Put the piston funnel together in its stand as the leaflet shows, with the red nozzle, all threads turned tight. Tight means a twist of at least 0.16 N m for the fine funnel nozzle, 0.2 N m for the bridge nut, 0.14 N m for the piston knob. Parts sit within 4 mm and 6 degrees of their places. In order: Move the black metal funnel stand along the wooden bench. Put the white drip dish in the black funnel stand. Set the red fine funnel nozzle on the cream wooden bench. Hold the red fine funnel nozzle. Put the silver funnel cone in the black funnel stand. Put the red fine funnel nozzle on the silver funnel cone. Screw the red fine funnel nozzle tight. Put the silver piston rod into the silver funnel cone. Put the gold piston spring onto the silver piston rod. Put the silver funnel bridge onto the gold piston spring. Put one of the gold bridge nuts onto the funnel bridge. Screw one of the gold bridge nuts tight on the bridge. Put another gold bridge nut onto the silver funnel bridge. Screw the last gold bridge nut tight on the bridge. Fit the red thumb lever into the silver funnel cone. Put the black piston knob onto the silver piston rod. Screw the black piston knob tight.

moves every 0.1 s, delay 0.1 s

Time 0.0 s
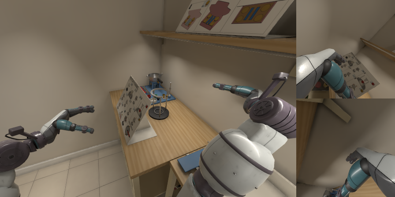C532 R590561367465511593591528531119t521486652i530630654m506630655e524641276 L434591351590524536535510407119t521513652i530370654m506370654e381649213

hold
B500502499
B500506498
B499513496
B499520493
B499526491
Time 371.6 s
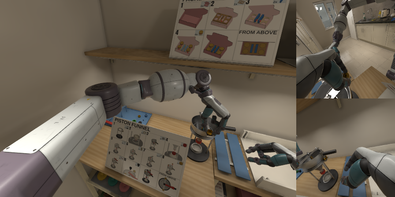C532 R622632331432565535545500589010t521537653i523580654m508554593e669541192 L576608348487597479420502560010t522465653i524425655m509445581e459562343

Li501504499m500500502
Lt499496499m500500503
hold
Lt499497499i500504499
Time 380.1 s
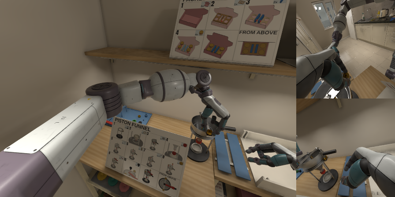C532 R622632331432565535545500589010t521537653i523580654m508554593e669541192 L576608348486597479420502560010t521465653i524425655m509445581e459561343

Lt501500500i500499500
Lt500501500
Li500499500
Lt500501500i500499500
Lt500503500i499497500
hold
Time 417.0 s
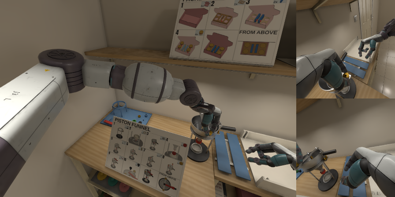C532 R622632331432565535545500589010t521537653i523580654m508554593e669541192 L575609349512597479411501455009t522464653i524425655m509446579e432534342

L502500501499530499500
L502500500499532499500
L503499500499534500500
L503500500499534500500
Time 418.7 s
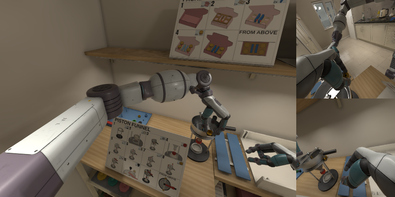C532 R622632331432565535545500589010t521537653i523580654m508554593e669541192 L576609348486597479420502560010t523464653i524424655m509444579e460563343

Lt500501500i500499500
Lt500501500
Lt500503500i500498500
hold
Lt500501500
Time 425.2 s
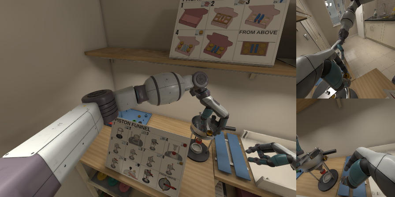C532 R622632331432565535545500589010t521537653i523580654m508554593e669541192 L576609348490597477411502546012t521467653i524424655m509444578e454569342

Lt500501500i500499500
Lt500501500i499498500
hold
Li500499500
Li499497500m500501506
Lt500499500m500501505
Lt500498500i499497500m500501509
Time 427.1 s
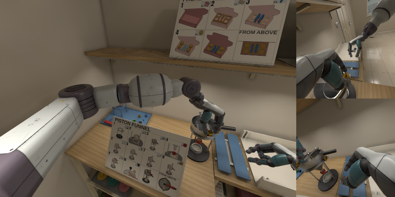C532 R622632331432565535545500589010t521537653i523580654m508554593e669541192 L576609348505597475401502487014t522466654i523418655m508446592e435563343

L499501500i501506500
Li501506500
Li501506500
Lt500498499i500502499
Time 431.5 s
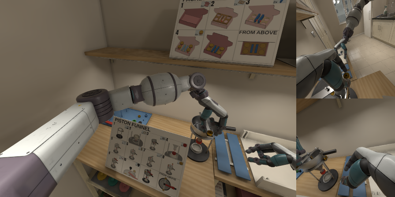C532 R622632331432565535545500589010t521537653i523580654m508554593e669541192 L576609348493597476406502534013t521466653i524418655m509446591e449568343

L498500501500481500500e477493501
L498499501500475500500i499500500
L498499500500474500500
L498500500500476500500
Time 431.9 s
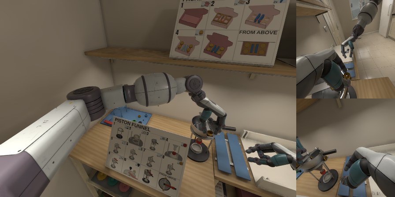C532 R622632331432565535545500589010t521537653i523580654m508554593e669541192 L576609349500597475400501506014t521466653i523418655m509445592e442566343

L499500499500483499500
L500500500500492499500
hold
hold
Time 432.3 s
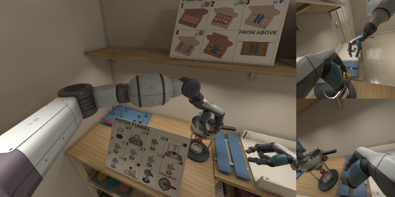C532 R622632331432565535545500589010t521537653i523580654m508554593e669541192 L576609349505597475401502486014t521466653i523418655m509445592e435562343

L500499500500500500500
Lt500500501
hold
Lt500501500i500504500
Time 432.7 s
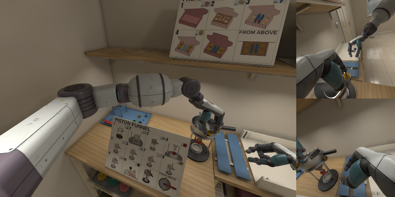C532 R622632331432565535545500589010t521537653i523580654m508554593e669541192 L576609349505597475401502486014t521466653i523418655m509445592e435562343

L500501499i501506500
Li501506500
L500500499
Lt501494499i501506498
Lt502486497i502513495m500500496
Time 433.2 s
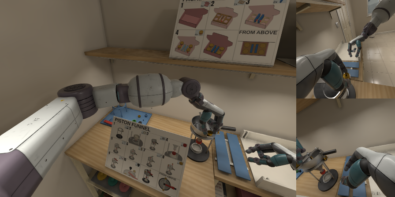C532 R622632331432565535545500589010t521537653i523580654m508554593e669541192 L576609348505597475401502486013t521467653i524423656m509445592e434563343

Lt502478494i503521492
Lt502478494i504523492m500500496
L500499500500502500500i504522492m500500496e502497501
L500499500500507500500m500500496e506500501
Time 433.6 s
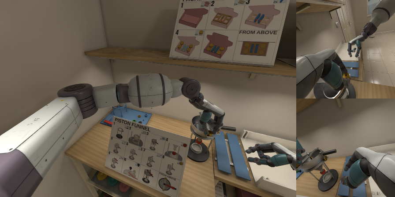C532 R622632331432565535545500589010t521537653i523580654m508554593e669541192 L576609348505597475401502487008t520463652i524424655m509445588e434563343

L501500500500512500500m500500496
L501500500500515500500t504479494m500500496
L501499499500517500500
L501499499500518500500m500500496
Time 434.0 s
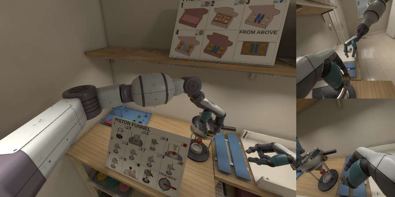C532 R622632331432565535545500589010t521537653i523580654m508554593e669541192 L576609348501597475400502504008t520463653i524424655m509445583e438564343

L501500500500517500500
L501500499500517500500e520503500
L501499499500517500500t505479494m500499498
L502499499500517500500
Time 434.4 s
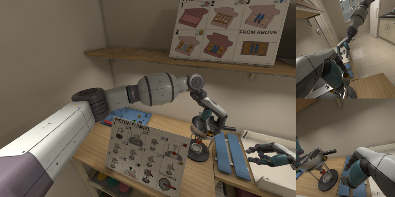C532 R622632331432565535545500589010t521537653i523580654m508554593e669541192 L576609348495597476404502528008t519463653i524424655m509445580e445567343

L501500499499517500500
L501500499500518500500
L501499499500516500500
L501499499500514500500e520496499
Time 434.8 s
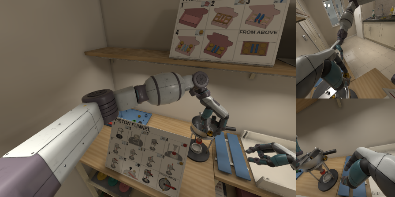C532 R622632330432565535545500589010t521537653i523580654m508554593e669541192 L576609348489597478414502551008t520463653i524424655m509444578e454568342

L501500499500510501500
L500500500500505501500
hold
hold
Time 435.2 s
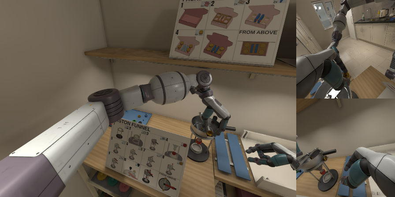C532 R622632331432565535545500589010t521537653i523580654m508554593e669541192 L576609348486597479420502560008t521463653i524424655m509444578e460567342

L500499500
Lt502489497i501511496
Lt500501500i500501500
Li500499500
hold
Lt501500500i500500499
Lt500501500i500499500
Lt501502500
Li500499500
Li500499500m500500501
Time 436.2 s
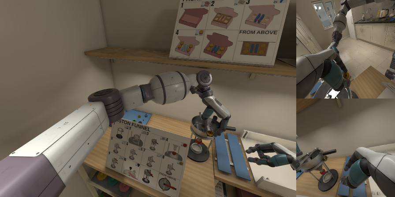C532 R622632331432565535545500589010t521537653i523580654m508554593e669541192 L576609348486597479420502560014t521467653i524421655m509444578e460567342

Lt500499500i499498500m500501506
Li499498500m500500507
Li499498500m500500507
L500500500500495500500m500499505
L499500500500487500500m500500503
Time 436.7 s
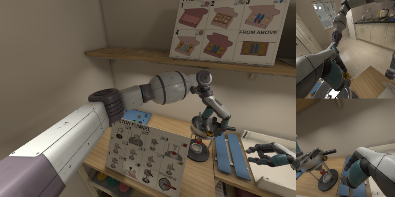C532 R622632331432565535545500589010t521537653i523580654m508554593e669541192 L576609348486597479420502560014t521466653i523419655m509445585e460567342

L498500501500478500500m500500503
L497500502500472500500e462497502
L497500501500468500500m500500502
L497499501500467499500m500500502
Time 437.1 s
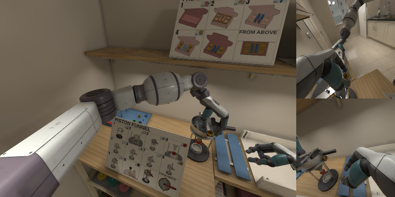C532 R622632331432565535545500589010t521537653i523580654m508554593e669541192 L576609348491597476407501537014t521466653i523418655m509445589e450567343

L498500500500469499500
L499500500500473499500m500501502e471485500
L499500500500481499500
hold
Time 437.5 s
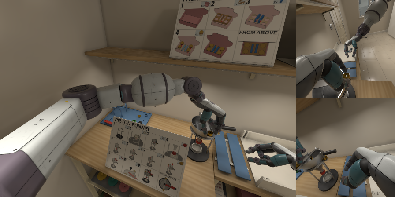C532 R622632331432565535545500589010t521537653i523580654m508554593e669541192 L576609348503597474400501494014t521466653i523418655m509445591e437563343

hold
hold
Lm499500501
hold
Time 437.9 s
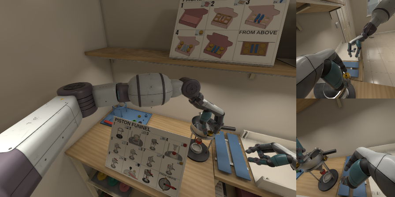C532 R622632331432565535545500589010t521537653i523580654m508554593e669541192 L576609348505597475401502487014t521466653i523418655m509446592e434561343

L500500499
L500501500500499500500
L500501500
hold
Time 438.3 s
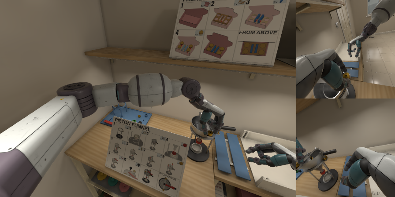C532 R622632331432565535545500589010t521537653i523580654m508554593e669541192 L576609348506597475401502486014t521466653i523418655m508446593e434561343

hold
Lt500497500i500503500
L500500499t500496500i500505500
Lt500496500
Lt501501500i501505500
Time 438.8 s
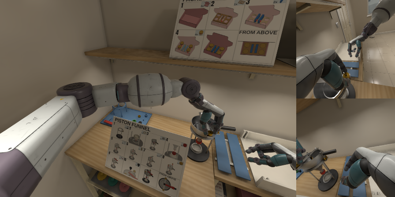C532 R622632331432565535545500589010t521537653i523580654m508554593e669541192 L576609348506597475401502486010t521464653i523421655m508446593e434561343

Lt501496499i501505499
Lt502486496i502514495m500500497
Lt502476493i503522492m501501496
Lt503474492i504523491
Lm500500496
Lm500500496
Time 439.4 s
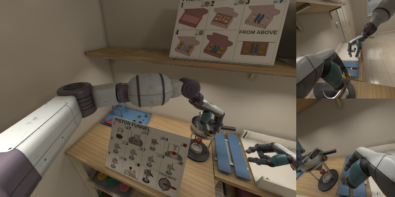C532 R622632331432565535545500589010t521537653i523580654m508554593e669541192 L576609348505597475401502486007t521462653i524424654m509446590e434561343

Lm500500496
Lm500500496
hold
Lm500500496
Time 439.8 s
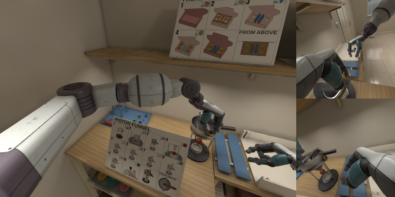C532 R622632331432565535545500589010t521537653i523580654m508554593e669541192 L576609348505597475401502486007t521462653i524424654m509446585e434561343

L500500500500503500500
L501500500500508500500m500500497
L501500500500513500500
L501500500500516500500m500499498
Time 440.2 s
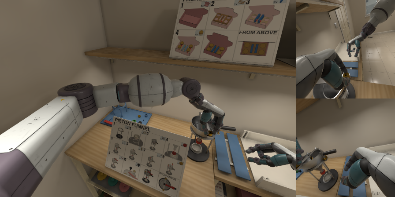C532 R622632331432565535545500589010t521537653i523580654m508554593e669541192 L576609348504597475400502491007t521462653i524424654m509446581e435562343

L501499500500517500500e517507500
L502499499500518500500
L502499499500518500500
L502500499500519500500
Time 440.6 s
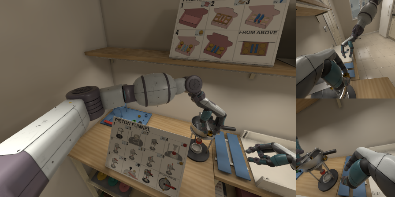C532 R622632331432565535545500589010t521537653i523580654m508554593e669541192 L576609348498597475401502514007t521462653i524424654m509445579e442566343

L501500499500518500500e522502500
L501500499500518500500
L501499499500517500500
L501500499500515500500
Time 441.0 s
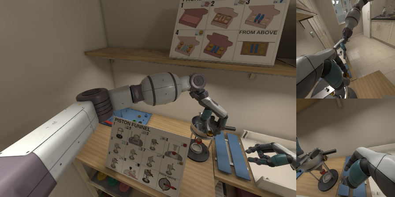C532 R622632331432565535545500589010t521537653i523580654m508554593e669541192 L576609348492597476408502539007t520462653i524424654m509445579e451567343

L501500499500511500500
hold
hold
hold
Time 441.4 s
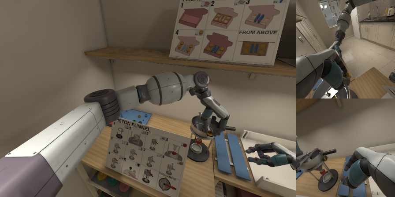C532 R622633331432565535545500589010t521537653i523580654m508554593e669541192 L576609348489597478415502553007t521462653i524424654m509445579e456568342

Lt502487497i502512497
Lt500501500i500501500
Li500499500
hold
Lt501500500i500499500
Lt501500500i500499500
Lt501501500i500498500
hold
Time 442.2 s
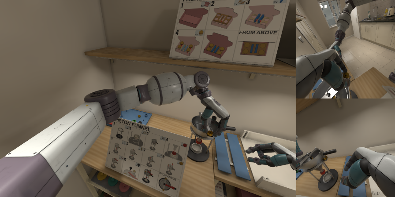C532 R622632331432565535545500589010t521537653i523580654m508554593e669541192 L576609348488597478415502553012t521465653i524421655m509445579e457568342

Lt500501500
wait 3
Lm500500502
Li499499500m500501507
L500500500500496501500m500502509
L499500501500488501500i499499500m500501508e485496502
L498499501500480500500i500499500m500499505
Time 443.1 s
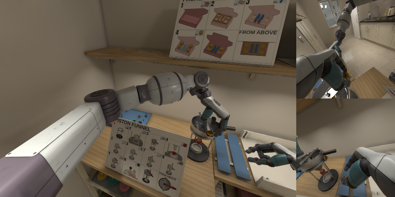C532 R622632331432565535545500589010t521537653i523580654m508554593e669541192 L576609348488597477414502551013t521466653i523419655m509446585e456568342

L497499501500475499500m500500503
L497500500500472499500t501500500m500500503e465493501
L498500500500471500500m500500503
L499499500500473500500
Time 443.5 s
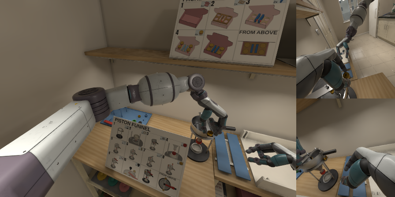C532 R622632331432565535545500589010t521537653i523580654m508554593e669541192 L576609348496597475402501521013t521466653i523418655m509447590e445566343

L499500500500476499500
L499500500500483499500
L499500500500491499500
hold
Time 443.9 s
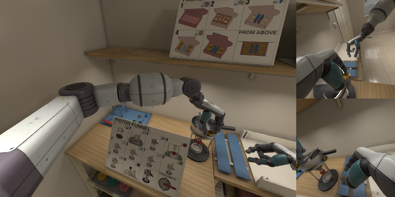C532 R622633331432565535545500589010t521537653i523580654m508554593e669541192 L576609348504597475401501489013t522466653i523418655m509446592e435561343

hold
hold
Lt500497500i500503500
Lt500495500i501505500
hold
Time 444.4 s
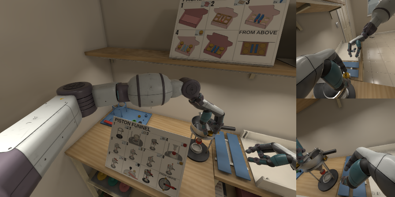C532 R622633331432565535545500589010t521537653i523580654m508554593e669541192 L576609348505597475401502486013t522465653i523419655m509446592e434561343

Lt500501500i501505500
L501500500t500495499i500505499
Lt501485496i502514496m500500497
Lt502475492i503522492m500501496
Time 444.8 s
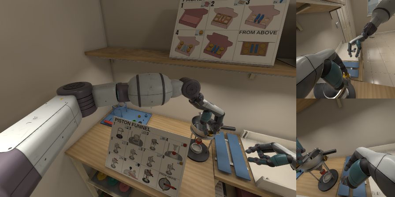C532 R622633331432565535545500589010t521537653i523580654m508554593e669541192 L576609348505597475401502486009t521464653i524423655m509446592e434561343

Lt503474491i504523491
L500500500t502473491i504524491m500500496
Lt503474491m500500496
Lm500500496
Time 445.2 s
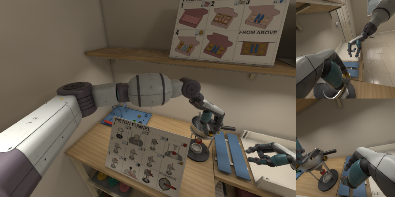C532 R622632331432565535545500589010t521537653i523580654m508554593e669541192 L576609348505597475401502486007t521462653i524424655m509446587e434561343

Lm500500496
hold
Lm500500496
L501500500500503500500
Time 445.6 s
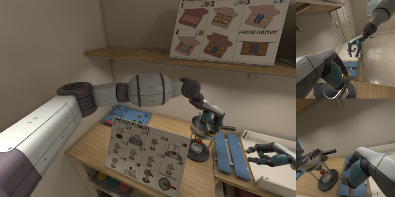C532 R622632331432565535545500589010t521537653i523580654m508554593e669541192 L576609348505597475401502486007t521462653i524424655m509446583e434561343

L501500500500508500500e507502501
L501500500500513500500m500499498
L501500500500517500500
L502500500500519500500
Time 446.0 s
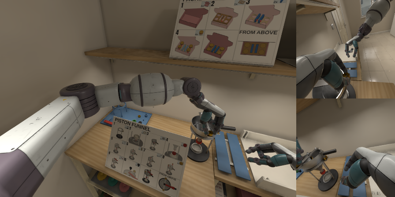C532 R622632331432565535545500589010t521537653i523580654m508554593e669541192 L576609348502597475400502499007t521462653i524424655m509446580e437562343

L502500499500519500500m500498499
L502500499500519500500
L501500499500520500500e524503500
L501500499500520500500
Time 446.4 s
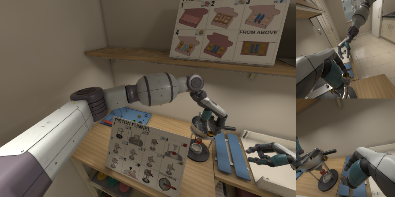C532 R622632331432565535545500589010t521537653i523580654m508554593e669541192 L576609348496597475403502525008t522462653i524424655m509444578e444566343

L502500499500519500500
L502500498500518501500
L502500499500516501500
L501500498500512501500
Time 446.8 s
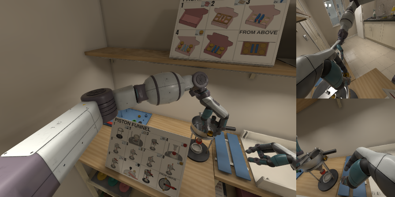C532 R622632331432565535545500589010t521537653i523580654m508554593e669541192 L576609348490597478413502550008t522462653i524424655m509444578e454567342

hold
hold
hold
L500500499t500487496i502512496
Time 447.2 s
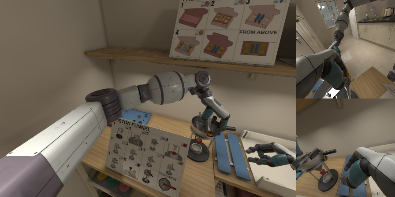C532 R622632331432565535545500589010t521537653i523580654m508554593e669541192 L576609347488597478417502556008t523462653i524424655m509444578e458567342

Lt501500500i500501500
Lt500501500i500499500
hold
Lt500500499i500499500
Li500499500
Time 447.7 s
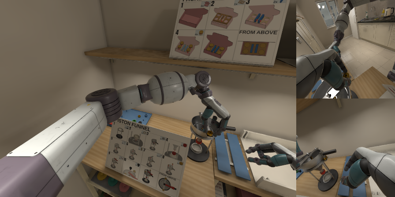C532 R622632331432565535545500589010t521537653i523580654m508554593e669541192 L576609347487597478417502556012t523465653i523422655m509444578e458567342

Lt500501500i499497500
Lt500501500
Li500499500
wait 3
L500500500500496500500i500499500m500501502
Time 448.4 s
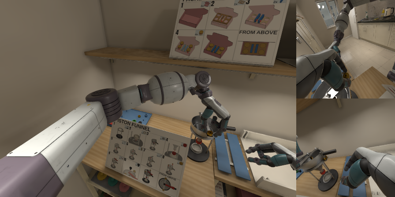C532 R622632331432565535545500589010t521537653i523580654m508554593e669541192 L576609347487597478417502556014t523466653i523420655m509444578e458567342

L499500501500488500500t500499500m500501507e483497502
L498500501500479500500t499499500
L498499501500473500500m500500503
L498500500500470499500m500500503e463493501
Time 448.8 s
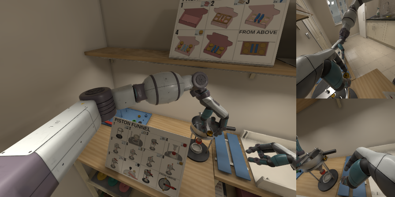C532 R622632331432565535545500589010t521537653i523580654m508554593e669541192 L576609348491597476408501538014t522466653i523419655m509445585e452566343

L498499501500470499500
L498500501500471499500
L499500500500475499500m500501502
L499500499500482499500
